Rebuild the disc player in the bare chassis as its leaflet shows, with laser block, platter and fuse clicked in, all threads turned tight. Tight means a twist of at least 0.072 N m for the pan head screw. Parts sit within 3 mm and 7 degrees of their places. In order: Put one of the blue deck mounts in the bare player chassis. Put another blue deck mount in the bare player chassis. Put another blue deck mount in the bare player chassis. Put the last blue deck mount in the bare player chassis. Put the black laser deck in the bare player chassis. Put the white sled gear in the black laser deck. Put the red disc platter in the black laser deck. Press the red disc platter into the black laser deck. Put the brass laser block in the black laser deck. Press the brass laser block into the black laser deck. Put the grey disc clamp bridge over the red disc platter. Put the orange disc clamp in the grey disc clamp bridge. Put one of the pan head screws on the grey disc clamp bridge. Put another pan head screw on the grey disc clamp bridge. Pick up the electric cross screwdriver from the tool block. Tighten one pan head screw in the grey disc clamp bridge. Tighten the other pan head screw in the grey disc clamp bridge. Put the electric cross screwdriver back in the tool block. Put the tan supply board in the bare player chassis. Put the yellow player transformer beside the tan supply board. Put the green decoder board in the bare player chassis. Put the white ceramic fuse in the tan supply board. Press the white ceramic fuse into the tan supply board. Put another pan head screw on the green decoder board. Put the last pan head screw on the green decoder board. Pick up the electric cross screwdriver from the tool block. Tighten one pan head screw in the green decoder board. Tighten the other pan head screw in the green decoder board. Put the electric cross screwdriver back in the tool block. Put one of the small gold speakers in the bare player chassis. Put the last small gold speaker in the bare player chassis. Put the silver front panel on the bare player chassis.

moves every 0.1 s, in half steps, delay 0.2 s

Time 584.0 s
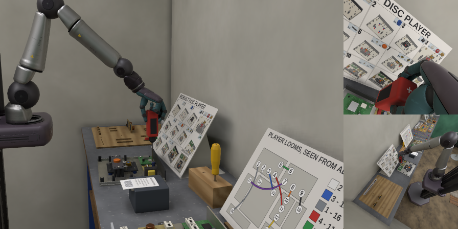C512 R482584627501600500599499515036t513520624i524570626m507572625r490543556l478542551e387475616

R495492496
R495484496
R495482496
hold
hold
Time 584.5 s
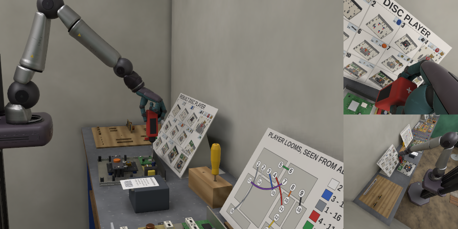C512 R481583627501600500599499515036t514520624i524570626m506572625r490543556l478542551e386475616

hold
hold
R499500497500502500500
R499508497500500500500
R499508497
R497504497501500503500
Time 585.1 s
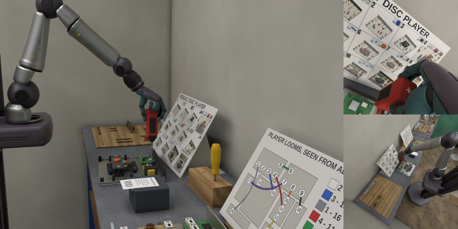C512 R481584627502600500599498515036t514520624i524570626m506572625r490543556l478542551e386475616

hold
hold
hold
R497500497
Rt509534488m499486495
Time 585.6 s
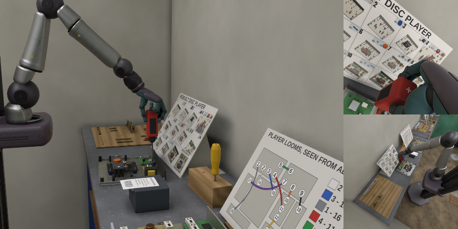C512 R481584627501600500599499517036t520519624i524570626m506570624r490543556l478542551e387475615

hold
Rt502534489i498482495m500489496
hold
R497500497500500500500t500534489
R497500497500496500500
